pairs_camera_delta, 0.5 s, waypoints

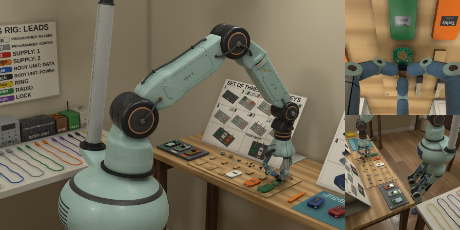R 385 223 1799, -1 95 30, -22 -30 93, 16, tips 0 -16 133, 14 8 132, -14 8 133. Base. Camera 770, 2 -95 -30

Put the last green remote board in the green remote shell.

position x=+1 y=+14 z=+5 grip=-1 thumb thumb_x=+0 thumb_y=+0 thumb_z=+0 index index_x=+0 index_y=+0 index_z=+0 middle middle_x=+0 middle_y=+0 middle_z=+0 | base forward=+0 left=+0 turn_left=+0.0
